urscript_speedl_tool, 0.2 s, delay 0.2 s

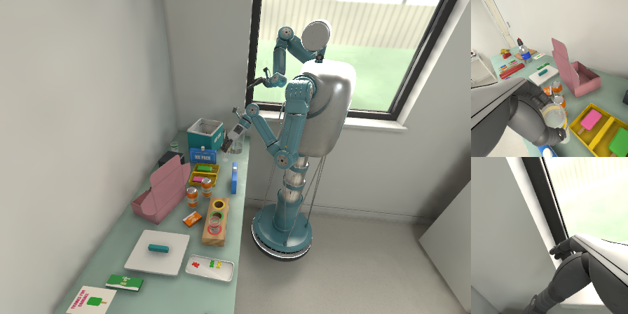R 115 411 1409, -86 47 22, 24 0 97, 96, tips 15 -12 123, 21 106 124, 4 106 125. L -22 595 948, -37 91 16, 38 -1 92, 40, tips 15 -18 124, 21 -73 125, 4 -72 125. Base. Camera 837, 2 57 82, 100 -4 0

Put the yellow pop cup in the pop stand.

speedl(in_tool([0.000, 0.000, 0.000, 0.00, 0.00, 0.00]), a=5) # right
rq_move(0) # right
set_thumb([0.000, 0.000, 0.000]) # right
set_index([0.000, 0.000, 0.000]) # right
set_middle([0.000, 0.000, 0.000]) # right
speedl(in_tool([-0.019, -0.185, -0.011, 0.31, 0.00, -0.66]), a=5) # left
rq_move(189) # left
set_thumb([0.000, 0.000, 0.000]) # left
set_index([0.000, 0.000, 0.000]) # left
set_middle([0.000, 0.000, 0.000]) # left
set_base([0.000, 0.000, 0.00])
